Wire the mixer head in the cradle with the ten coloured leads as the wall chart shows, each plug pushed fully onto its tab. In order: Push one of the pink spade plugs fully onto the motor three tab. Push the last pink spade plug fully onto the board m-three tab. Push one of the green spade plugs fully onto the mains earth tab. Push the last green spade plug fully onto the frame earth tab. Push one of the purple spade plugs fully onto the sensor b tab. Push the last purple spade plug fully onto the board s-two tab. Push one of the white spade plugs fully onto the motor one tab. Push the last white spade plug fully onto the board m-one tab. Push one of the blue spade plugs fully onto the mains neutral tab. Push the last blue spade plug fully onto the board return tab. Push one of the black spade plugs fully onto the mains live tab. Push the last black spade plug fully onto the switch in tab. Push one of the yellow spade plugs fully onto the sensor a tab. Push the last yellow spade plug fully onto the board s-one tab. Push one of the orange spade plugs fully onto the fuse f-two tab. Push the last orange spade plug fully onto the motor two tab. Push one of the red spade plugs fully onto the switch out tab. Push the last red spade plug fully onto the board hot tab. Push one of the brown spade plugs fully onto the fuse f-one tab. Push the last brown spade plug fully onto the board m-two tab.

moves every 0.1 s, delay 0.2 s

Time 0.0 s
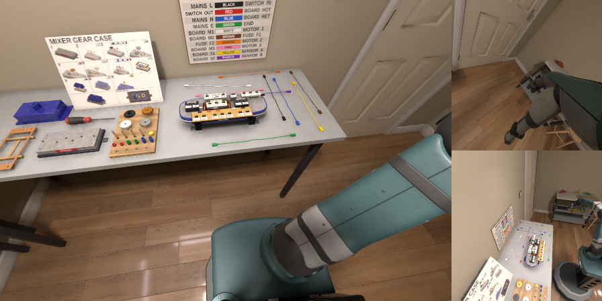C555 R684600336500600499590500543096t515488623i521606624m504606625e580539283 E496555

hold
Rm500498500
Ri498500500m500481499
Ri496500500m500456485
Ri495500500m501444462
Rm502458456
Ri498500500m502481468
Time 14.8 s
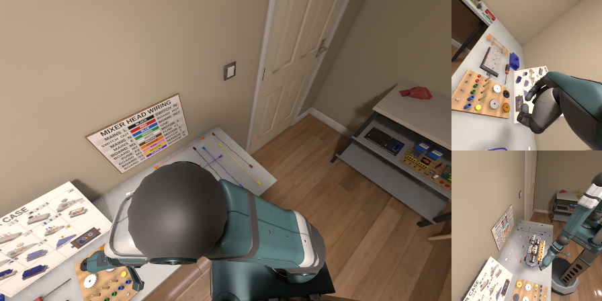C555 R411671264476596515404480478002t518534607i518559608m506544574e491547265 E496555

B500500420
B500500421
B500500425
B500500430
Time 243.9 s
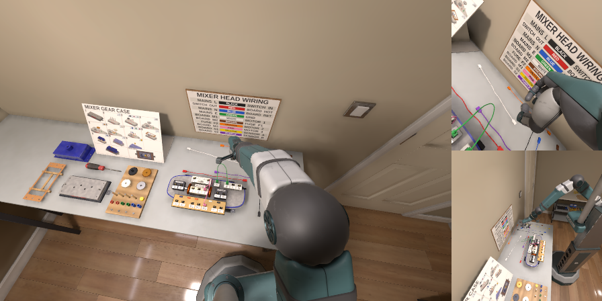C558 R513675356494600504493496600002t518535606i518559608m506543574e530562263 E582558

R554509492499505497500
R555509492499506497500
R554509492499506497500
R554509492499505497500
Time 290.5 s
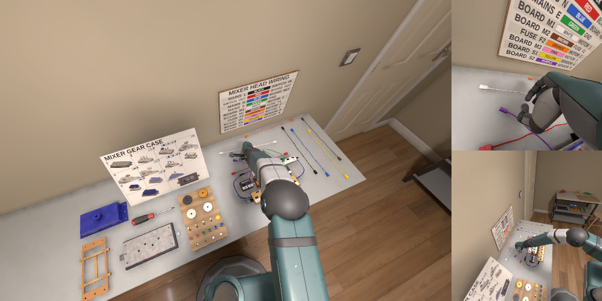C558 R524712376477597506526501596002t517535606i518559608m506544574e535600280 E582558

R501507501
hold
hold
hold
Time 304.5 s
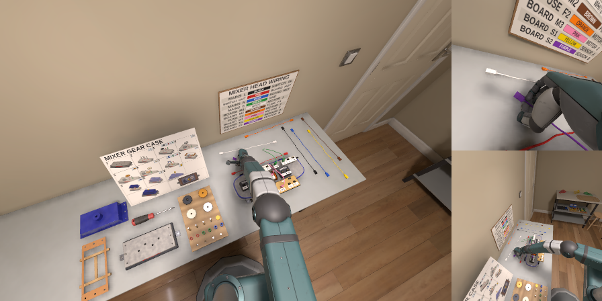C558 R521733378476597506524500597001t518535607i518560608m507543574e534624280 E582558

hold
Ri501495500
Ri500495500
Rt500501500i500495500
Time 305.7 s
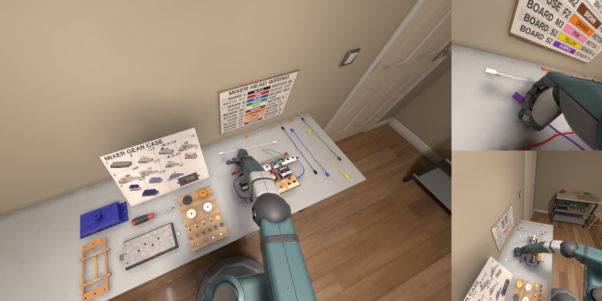C558 R521733378476597506524500597000t518540607i520551608m507543573e534624280 E582558

Rt502515490i503486490m500500497
Rt502514491i503487491m500500497
Rm500500497
Rm500500497
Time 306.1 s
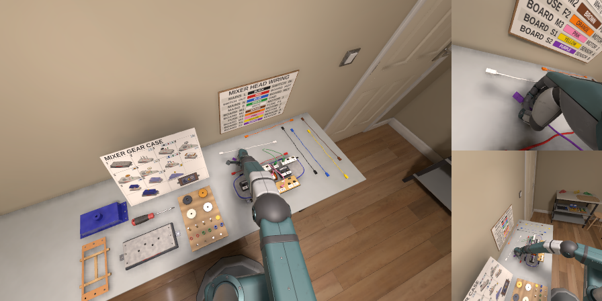C558 R521733378476597506524500597000t518540607i519551608m507543569e534624280 E582558

Rm500500497
Rm500500497
hold
R500496499m500501498
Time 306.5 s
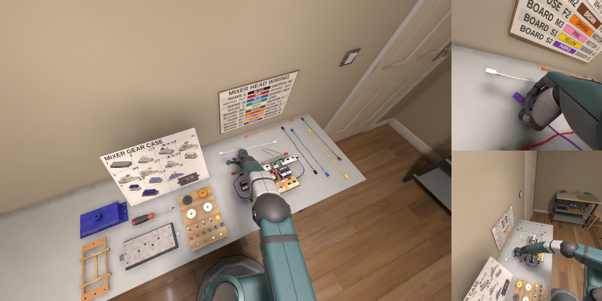C558 R521733378476597506524500597000t518540607i519551608m507543566e534624280 E582558

R500490499
R501482500m500501499
R502476500
R503474499
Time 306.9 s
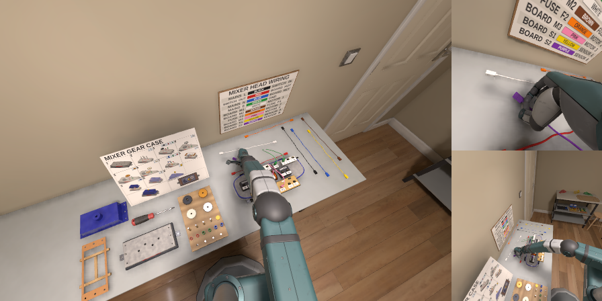C558 R521730378476597506525500597000t518540607i519551608m507544563e534622280 E582558

R504475499500501500500
R505477499
R504481499
R503485499
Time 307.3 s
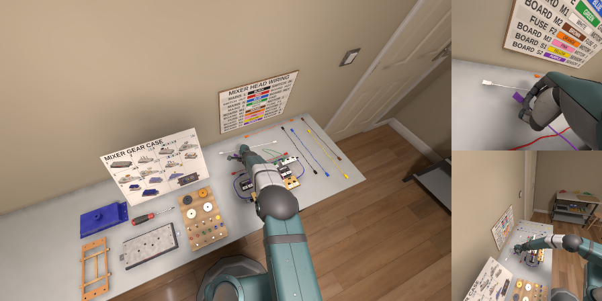C558 R522720378476597507525500597000t518540607i519551608m507545563e534611281 E582558

R503488499
R502493500
R501497500
R500499500
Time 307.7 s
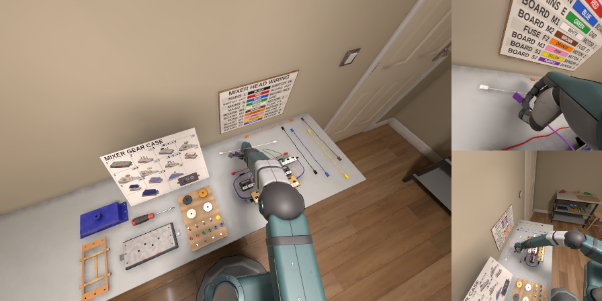C558 R524714378477597507526500597000t518540607i519551608m507545563e535604280 E582558

hold
hold
R500490498
R501478496500501500500
R502464495
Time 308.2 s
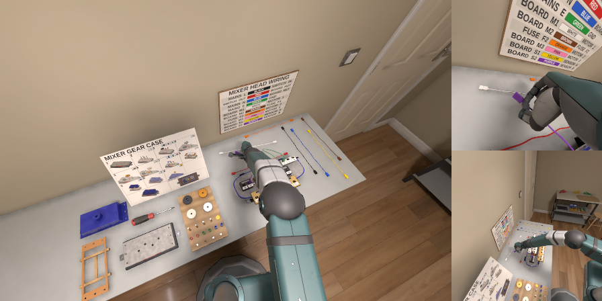C558 R524713378477597506526500597000t518540607i519551608m507545563e535604280 E582558

R503454493
R503447489501498498500t502516490i503486490
R501447483502494495500t503518487i504483487
R498457475505486489500t503521485i505481485
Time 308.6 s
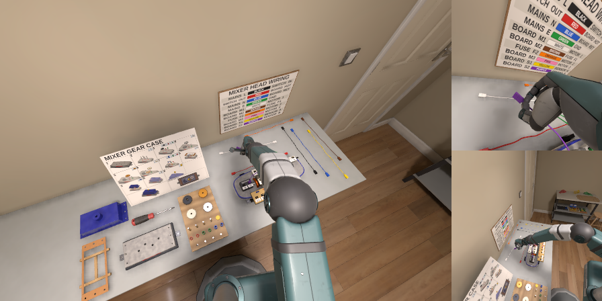C558 R525697375477597507526499597000t518540607i519551608m507545563e536590278 E582558

R496470468508480483500t503523482i505479482
R495484465509477480500t504525480i506477480
R494494466510477479500t505527477i507476477
R493499466510477479500
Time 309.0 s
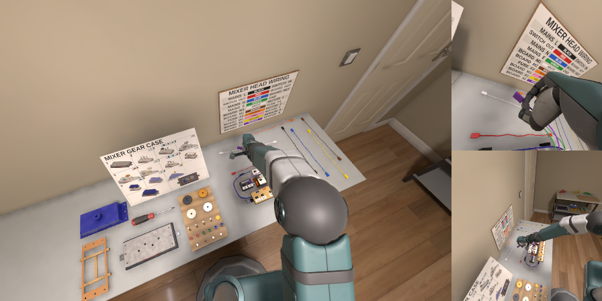C558 R525680364493599513503487599000t518540607i519551608m507545563e535570269 E582558

R493499466510478478500i506476478
R494499466511479478500
R495500466511479477500
R496501466511480476500
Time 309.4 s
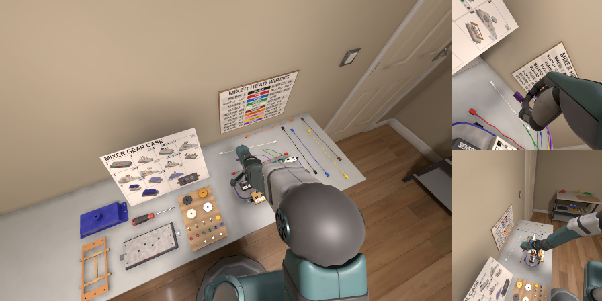C558 R523679350517594530465477591000t518540607i519551608m507545563e533562263 E582558

R499501466512481476500
R506501468513483475500
R514501471513486474500
R524502474513489473500
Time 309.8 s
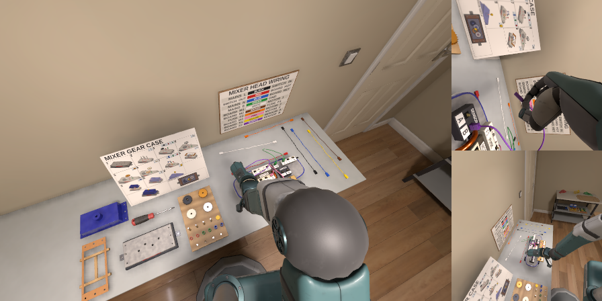C558 R523678337536577554433481572000t518541607i519551608m507545563e531558260 E582558

R532503477513492472500
R537505481511495473500
R538507485510498475500
R533512488508499480500t504526479i506477479m500501499
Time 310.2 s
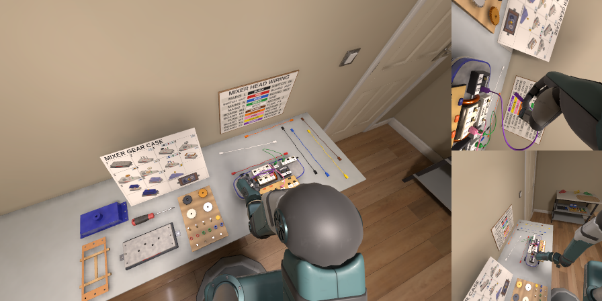C558 R534678327551547572419499558000t518541607i519551608m507545563e532562263 E582558

R525516491505500485500
R515516495503500491500
R507514498502500496500t503522483i505479483m500500499
R503508499t502519486i504482486m500501498
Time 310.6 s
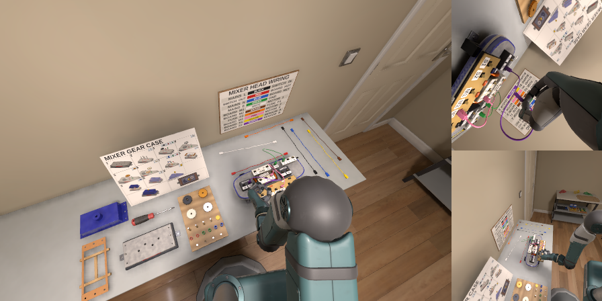C558 R546683322559525577420515558000t518541607i519551608m507545562e538572270 E582558

Rt502515490i503485490
Rt502514491i503487491m499500500
R500500500m500499501
hold
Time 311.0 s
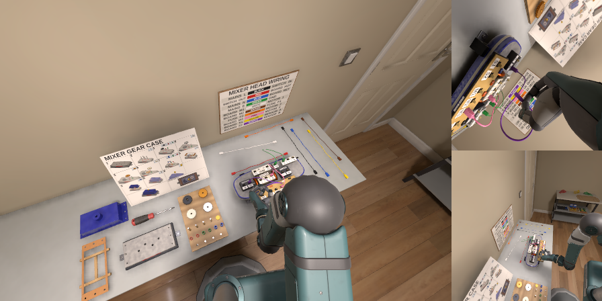C558 R547685322560522577420516558000t518540607i519551609m507546560e539577273 E582558

Rm500499501
Rm500500501
Rt502515490i503486490
hold
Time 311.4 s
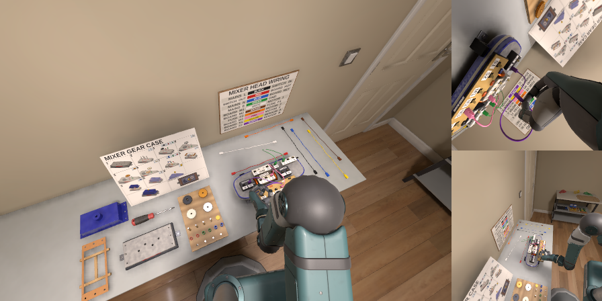C558 R547686322560523577420516558000t518540607i519551609m507545562e539577273 E582558

R497497501497500501500t502516489i503486489
R492492502491499501500i503485489
R484486504484497502500
R477481508478497503500t502517488i503484488
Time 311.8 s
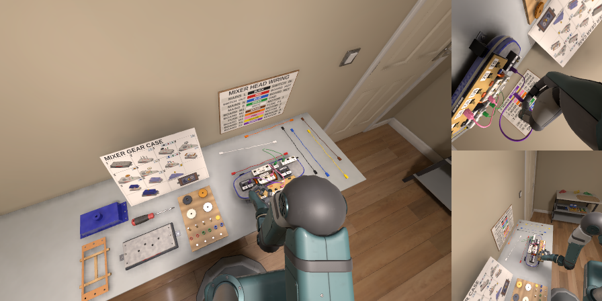C558 R546685322560526576420517557000t518540607i519551609m507545562e539575272 E582558

R471479514473496503500t503520486i504482486
R467479521469496502500t503522483i505480483
R465484530467497501500t503524481i505478481
R465490540468497499500t504526478i506476478
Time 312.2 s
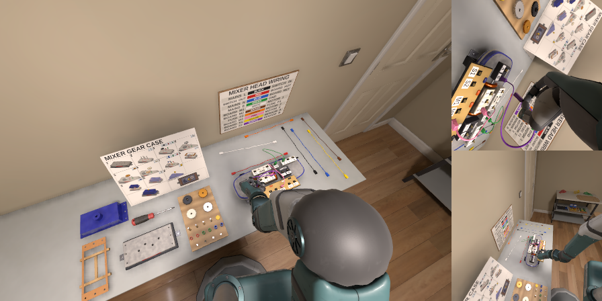C558 R534677328554555563416534542000t518540607i519551608m507545562e533553255 E582558

R467497547472498499500t505527477i507476477
R472504551478500499500
R479508550485501499500
R486510546491501499500
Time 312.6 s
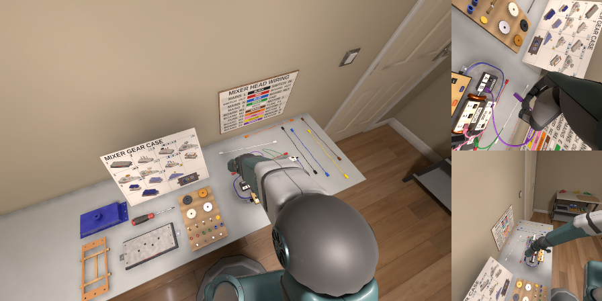C558 R523676344554574541416548525000t518540607i519551608m507545562e530555257 E582558

R490510540495501500500
R493508534497501500500
R495506527
R497504519500501500500
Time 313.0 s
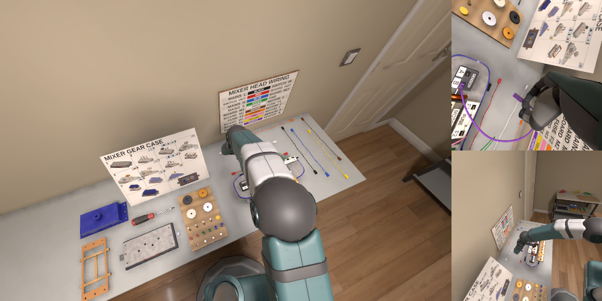C558 R517680362555578529417552519000t518541607i519551608m507545562e526574270 E582558

R498502511500501500500
R499501504500500500500
R500500501
hold
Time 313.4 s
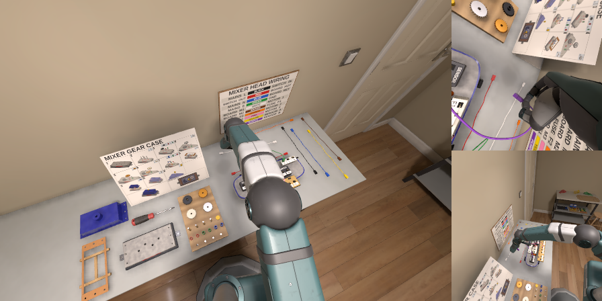C558 R516682369555579527417552519000t518541607i519551608m507545562e525585275 E582558

hold
hold
hold
hold
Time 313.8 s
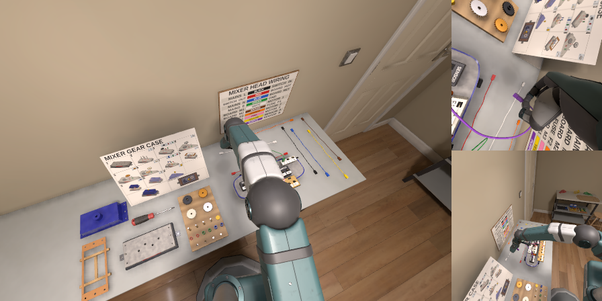C558 R516682369555579528417552519000t518541607i519551608m507545562e525585275 E582558

hold
hold
R506497495502495498500
R514494491505490496500
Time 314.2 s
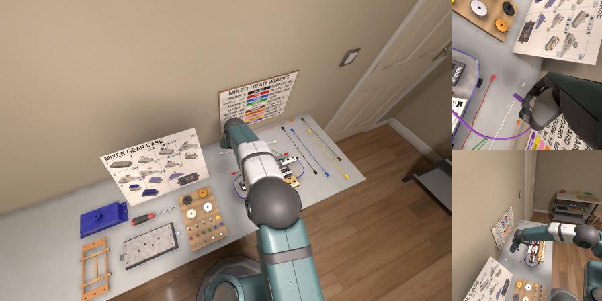C558 R516682369555579528417552519000t518541607i519551608m507545562e525585275 E582558

R523491486508485494500
R529488483509481491500
R535486480511478488500
R538487477513477486500
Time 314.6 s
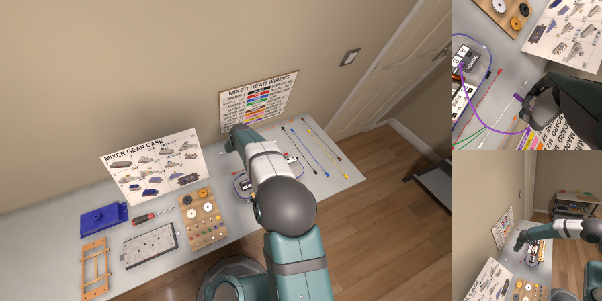C558 R523679366554572544418556510000t518541607i519551608m507545562e528577272 E582558

R538491469517484488500
R535497461520492492500
R526505456522503500500
R517511455523511509500
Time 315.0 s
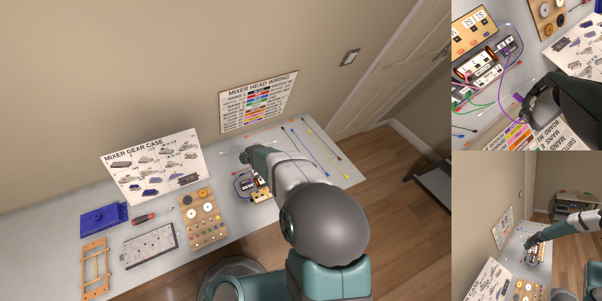C558 R538674356550549571428569503000t518541607i519551608m507545562e534561263 E582558

R511514457522514515500
R509514460521514517500
R507514464519512516500
R506515468518509515500
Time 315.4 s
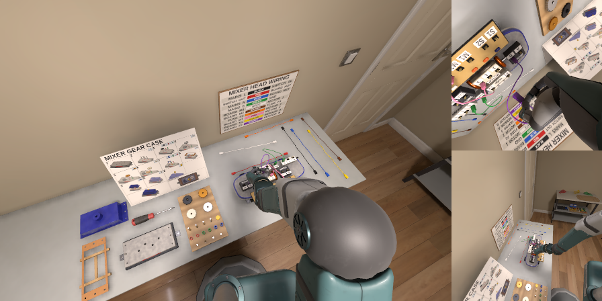C558 R544677337556532576422553534000t518541607i519551608m507545562e537558260 E582558

R505516474515507512500
R504516480511505510500
R503515487507503506500
R501513493504502503500
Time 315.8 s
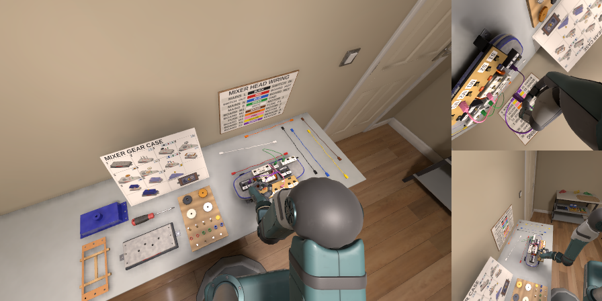C558 R547683325560526576420526554000t518541607i519551608m507545562e539568268 E582558

R500508498
hold
R500500500500500500500
hold
